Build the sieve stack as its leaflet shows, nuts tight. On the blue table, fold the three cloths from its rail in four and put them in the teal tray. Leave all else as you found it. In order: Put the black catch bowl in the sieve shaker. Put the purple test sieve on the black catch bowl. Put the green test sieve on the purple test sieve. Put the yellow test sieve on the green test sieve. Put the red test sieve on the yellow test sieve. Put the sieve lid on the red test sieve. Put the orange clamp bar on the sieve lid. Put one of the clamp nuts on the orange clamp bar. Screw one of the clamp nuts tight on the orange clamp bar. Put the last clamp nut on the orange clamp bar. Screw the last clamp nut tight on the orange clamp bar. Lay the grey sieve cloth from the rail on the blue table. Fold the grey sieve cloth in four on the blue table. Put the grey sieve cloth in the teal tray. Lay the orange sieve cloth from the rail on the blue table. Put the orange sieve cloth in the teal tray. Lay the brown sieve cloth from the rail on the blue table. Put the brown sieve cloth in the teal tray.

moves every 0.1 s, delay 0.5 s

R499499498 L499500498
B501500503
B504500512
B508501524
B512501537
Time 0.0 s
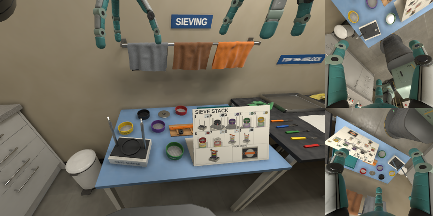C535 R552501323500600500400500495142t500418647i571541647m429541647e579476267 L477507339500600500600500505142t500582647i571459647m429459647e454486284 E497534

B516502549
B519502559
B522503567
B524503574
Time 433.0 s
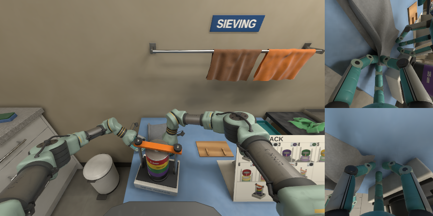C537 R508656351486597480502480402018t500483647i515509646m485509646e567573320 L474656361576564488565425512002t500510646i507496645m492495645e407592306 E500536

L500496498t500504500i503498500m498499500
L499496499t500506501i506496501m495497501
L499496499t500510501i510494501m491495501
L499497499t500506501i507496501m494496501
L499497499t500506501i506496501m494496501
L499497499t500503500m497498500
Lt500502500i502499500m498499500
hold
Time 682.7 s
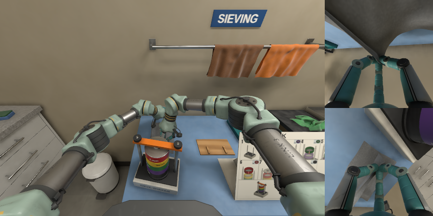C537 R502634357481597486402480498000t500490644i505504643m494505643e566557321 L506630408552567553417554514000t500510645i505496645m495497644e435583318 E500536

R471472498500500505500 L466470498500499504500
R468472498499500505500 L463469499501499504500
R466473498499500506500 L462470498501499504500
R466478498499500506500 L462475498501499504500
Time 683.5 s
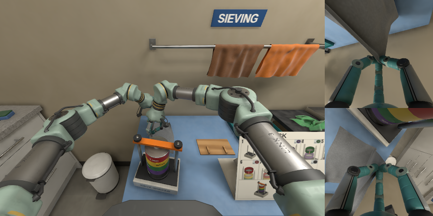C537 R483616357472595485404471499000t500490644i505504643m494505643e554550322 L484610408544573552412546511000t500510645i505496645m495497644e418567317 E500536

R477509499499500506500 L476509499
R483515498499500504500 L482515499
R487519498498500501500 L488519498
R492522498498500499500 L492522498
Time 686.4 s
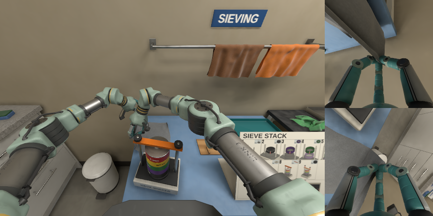C537 R462625357462590480408461501000t500490644i505504643m494505643e535561320 L462619408541574553410542510000t500510645i505496645m495497644e409573312 E500536

R529499497499500497500 L529499499
R529505497500499496500 L528506498499500499500
R529512498502499495500 L529513499499501499500
R528521498502499494500 L528521498498501499500
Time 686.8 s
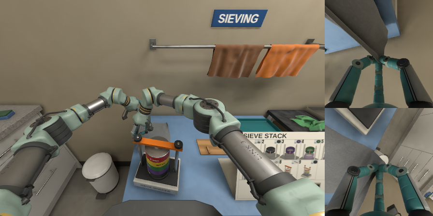C537 R467625357464591480407464501000t500490644i505504643m494505643e541560321 L468619408541575552410542510000t500510645i505496645m495497644e412573314 E500536

R528526498503500494500 L529525499499501499500
R528528497502500494500 L529528498
R528526497503500494500 L528527498
R526524497503500494500 L527525498
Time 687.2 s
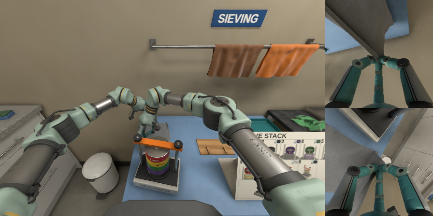C537 R477626357468593480405467500000t500490644i505504643m494505643e549559322 L477621408540576551410542508000t500510645i505496645m495497644e419573316 E500536

R524522498503500494500 L525522498
R521519498502500495500 L522520498
R518516498 L519516498500500499500
R514511498500500497500 L514512498
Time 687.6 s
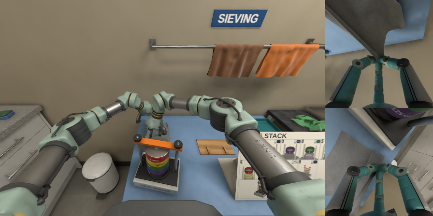C537 R486635357475595482403474499000t500490644i505504643m494505643e555562322 L487630408542576550410544509000t500510645i505496645m495497644e427579318 E500536

R510508498 L511509498
R507505498500500498500 L508505498
R504503498 L505502498501500499500
R502501498500500499500 L502500498
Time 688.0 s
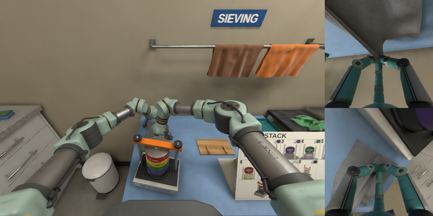C537 R495643357481597485402481498000t500490644i505504643m494505643e558564322 L495638408542576550410544509000t500510645i505496645m495497644e436583318 E500536

R501499498
L500498498500500500500
hold
hold
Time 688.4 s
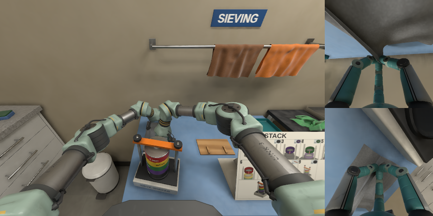C537 R498646356483597485401483498000t500490644i505504643m494505643e559565322 L499642408543576550411544509000t500510645i505496645m495497644e439585318 E500536

L501498497
hold
hold
hold
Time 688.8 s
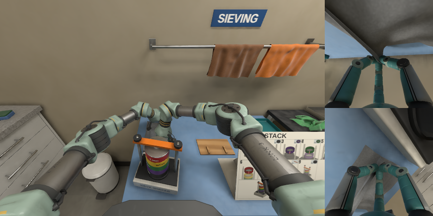C537 R498646357484598485401484498000t500490644i505504643m494505643e559565322 L499642408543575550411545509000t500510645i505496645m495497644e440585318 E500536

hold
hold
hold
hold
hold
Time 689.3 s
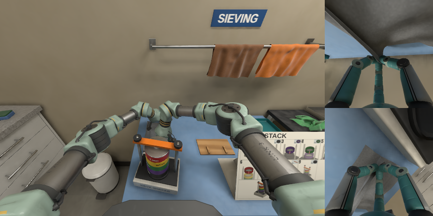C537 R498646356484598485401484498000t500490644i505504643m494505643e559565322 L499642408543575550411545509000t500510645i505496645m495497644e439585318 E500536

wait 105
R504501499 L505501498501500499500
R508504499501499499500 L511504498501501498500
R511506499 L515506497501501497500
R511506498502499499500 L516506497502501497500
R511505498502500499500 L514506497502500497500
R511505498502500498500 L514505497503500496500
R510504498 L511504497503500496500
R507503498501500498500 L509503497503501496500
R504501498
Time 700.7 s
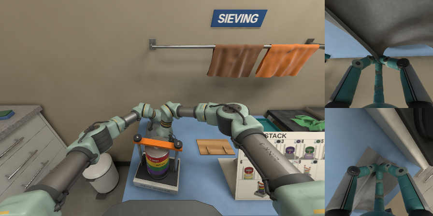C537 R501648357485598486401484498000t500490644i505504643m494505643e561566322 L503644408545574550412547510000t500510645i505496645m495497644e443587317 E500536

L503499497
hold
hold
hold
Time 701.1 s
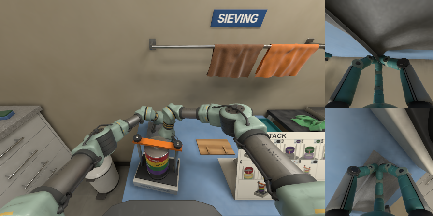C537 R504650357487598488401486497000t500490644i505504643m494505643e563566321 L507647408549570552415551512000t500510645i505496645m495497644e446590316 E500536

hold
hold
hold
hold
hold
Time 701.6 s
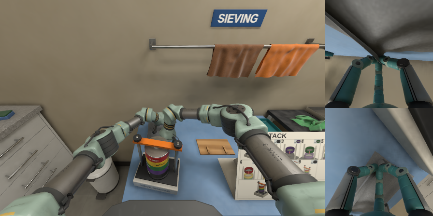C537 R505651357488599488401487497000t500490644i505504643m494505643e563566321 L509647408550569552415552513000t500510645i505496645m495497644e446591316 E500536

Lt500490495i488508492m511506493
L500498497t500491496i489507493m510506494
R501499498 Lt500492496i491506494m508505495
L501498497t500496498i496503497m503502498
Rt500509495i491494494m510492493 Lt500503500i505498500m495497501
Rt500503499i498498499m503497498 Lt500505501i507497501m493496502
Rt500497501i505502502m495501502 Lt500505501i508497501m492496502
R501498499t500495502i507503503m493502503 Lt500503501i504498501m496498501
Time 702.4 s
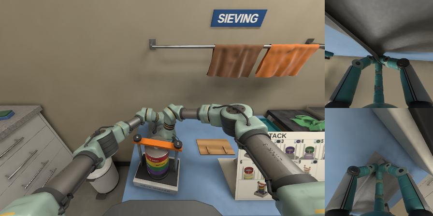C537 R505651357488598488401487497000t500490644i505504643m494505643e563566321 L509647408550569552415552513000t500510646i505496645m495497645e446591316 E500536

Rt500493502i510505503m490504503 L500498497t500503501i503498501m496498501
Rt500495501i506503502m494503502 Lt500502500m498499500
hold
hold
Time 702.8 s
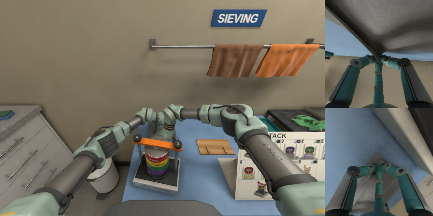C537 R505651356488598488401487497001t500490645i506504643m494505644e563566321 L509647408550569552415552513009t500513646i510494646m490494646e446591316 E500536

R502498499 L501498497501500499500i501500500
R504499499501500500500 L502497497501500498500t500501500m499500500
R507499498 L504497497502500497500
R509499498501500499500i501500500m499501500 L505497496502500497500
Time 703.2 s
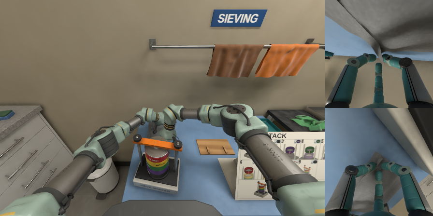C537 R506651357488598488401487497018t500483647i515509646m485508647e564566321 L509647408550569552415552513017t500517647i514492647m486491647e447591316 E500536

R511498498 L507498496502500497500i501499500
R512498498501500499500t500499500 L507497497502500497500t500501500
R513498498i501501500 L507496497502500497500
R513498499501500499500 L506496496503500497500m499499500
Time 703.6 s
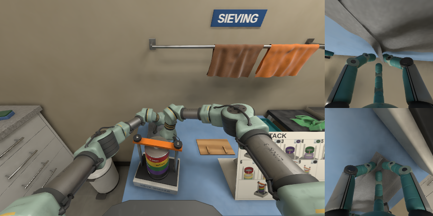C537 R507651357488599489401487497018t500483646i515509647m485508647e565566321 L510647408552567553416553514018t500517647i515492647m485491646e447592316 E500536

R512495499501499499500t500498500i502502500m498501500 L506492496503501499500t500502500i502499500m497498500
R510489500501497500500t500499500i501500500m499500500 L504488495502502502500t500501500i501500500m499499500
R508480501502495500500t500496500i504502500m496502500 L504478495502503505500t500504500i504498500m496498500
R507470502502494500500 L503471494502503506500
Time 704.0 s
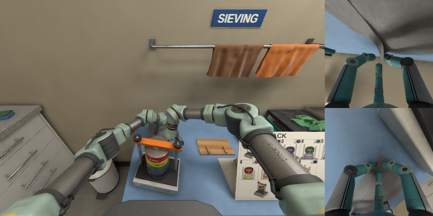C537 R511650357488599490401488497020t500482646i516509647m484509647e568565321 L512647408554564554418556515020t500518647i516491647m485491646e447593315 E500536

R505472502502495500500 L502472494502503505500
R503482500m499501500
R501493499 L499492497
hold
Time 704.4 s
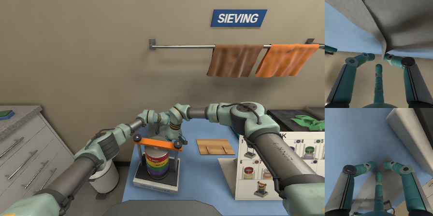C537 R514648357489599490401488494024t500480647i517510647m483510647e572563320 L514644408554563555418555518024t500520647i517490647m483490646e446592315 E500536

hold
L500498497
hold
hold
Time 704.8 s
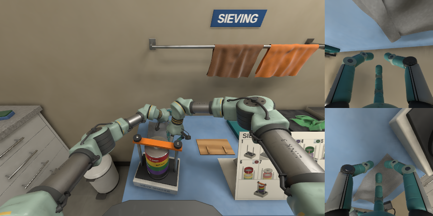C537 R516641358489599492401488490030t500477646i520511647m480511647e573558320 L515637407553565555416550521030t500523647i520489647m480489646e443588317 E500536

R498499499
hold
hold
hold
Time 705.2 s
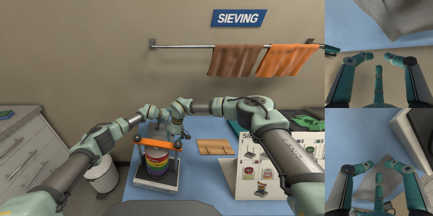C537 R516641358489599492401489490030t500477646i520511647m480511647e573558320 L515637407553565555416551521030t500523647i520489647m480489646e443588317 E500536

R500498499t500499500m499500500
R501497499 L498496497500501502500
R502497499t500497500i502502500m497502500 L495494497501503503500t500501500
R504496499501501500500 L491491497502506506500
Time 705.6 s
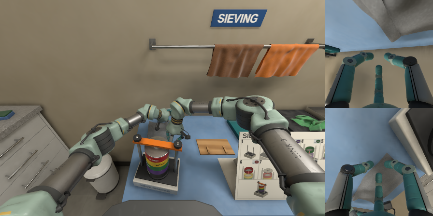C537 R515641358489599492401489490030t500477646i520511647m480511647e573558320 L515637407553565555416551521030t500523647i520489647m480489646e443588317 E500536

R505496500t500496500i503502500m497502500 L488490496502508508500i501499500m499499500
R506494501501502500500t500496500i504502500m497502500 L485487496503511510500
R507494501m497502500 L483487495504513512500t500501500i501499500
R507494502t500496500i505502500m496502500 L481486494504514513500
R507494502501501500500 L481487493504514514500t500501500i501500500m499500500
R506494503501502500500t500494500i505503500m495503500 L480488492504514514500t500501500
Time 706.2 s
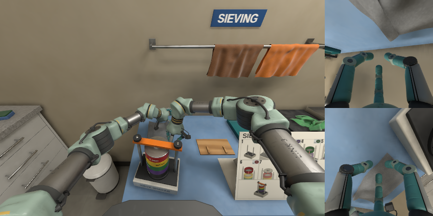C537 R516640358489599492401489490035t500474647i522513647m478513647e574557320 L513636406552566553415547525030t500524647i520489647m480489646e441586318 E500536

R506494503t500496500i503502500m497502500 L481489492504514514500t500501500i501499500m499499500
R504495504501502500500t500494500i505503500m495503500 L481491492504514514500t500501500
R504496504t500497500i503502500 L482492492504514513500t500501500i501499500m499499500
R502497505501502500500t500494500i505503500m494503500 L482494492504514513500t500501500
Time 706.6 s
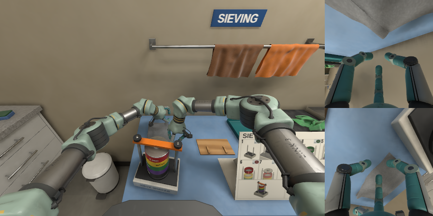C537 R518639359489599493401489492044t500470647i526515647m474515647e576556320 L507632405550572549414533540033t500524647i521488647m479488647e436580319 E500536

R502497505501502499500t500497500i503502500m497502500 L482495491504515514500t500502500i502499500m498499500
R500498506t500494500i506503500m494503500 L482497490502517514500t500501500
R500498506501501499500t500497500i503502500m497502500 L481497490501518513500t500501500
R499499507501501499500t500494500i506504500m494503500 L480499488499519513500t500501500
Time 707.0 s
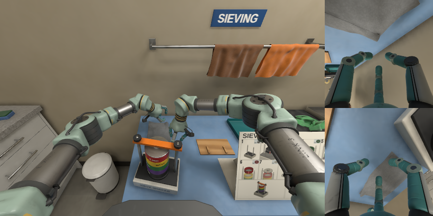C537 R520637361489599494401489494056t500463647i531518647m469518647e577556319 L500629403546577544418516555035t500526647i522487647m478487647e432575319 E500536

R499499508501502498500t500497500i503502500m497502500 L479499488499520513500t500502500i501500500m499500500
R499499509501502498500t500493500i506504500m494504500 L479501486499520513500
R498498510t500496500i503502500m497502500 L480501485499520513500i502499500m498499500
R498498510501501499500t500493500i506503500m494504500 L481502484499520513500m499499500
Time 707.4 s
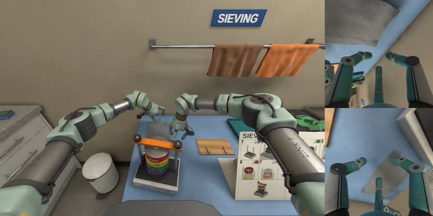C537 R521637363490599495401489496068t500458647i536521647m464521647e576555320 L494628400540583539429502570039t500527647i524486647m476486647e429571320 E500536

R498498510501502498500t500497500i504502500m497502500 L482502484499520513500t500501500m499499500
R498499510t500494500i506503500m494503500 L483502485499520513500
R497499510501502498500t500496500i504502500m496502500 L485503485499520513500t500502500i501499500m499499500
R497499510t500493500i506503500m494503500 L488503486499520513500
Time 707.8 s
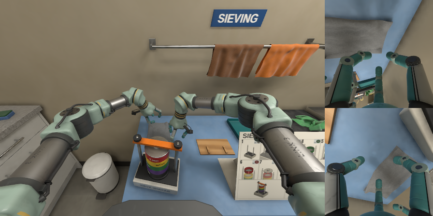C537 R521637367491600496400491497080t500452647i541524647m459524647e572556320 L487629397535589529448493585041t500529647i524486647m476486647e427567320 E500536

R497498509501501499500t500496500i503502500 L491503487499520513500
R497499508501501499500t500494500i506503500m494503500 L494503488498520512500m499500500
R497499507501501498500t500497500i503502500m497502500 L496504489497519510500
R497500506501501498500t500494500i506503500m495503500 L498504490497519508500
